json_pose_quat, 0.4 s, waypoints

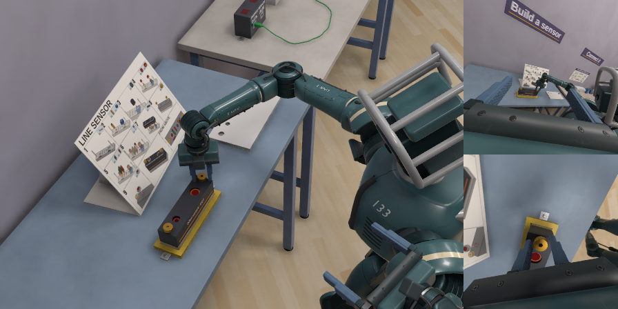R 510 -334 94, 0 -1 -100, -100 3 0, 34. L 238 267 531, 59 -80 -7, -78 -59 20, 110. Base. Camera 441 828 1388, -1 -69 -72, -100 8 -6
{"right": {"position": [0.510, -0.334, 0.094], "rotation": [0.004, 0.697, -0.717, 0.003], "gripper": 0.034}, "left": {"position": [0.238, 0.267, 0.531], "rotation": [0.369, 0.683, -0.262, 0.573], "gripper": 0.110}, "base": [0.000, 0.000, 0.000]}

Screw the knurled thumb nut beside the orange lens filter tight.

{"right": {"rotation": [0.006, 0.939, -0.344, 0.001]}}
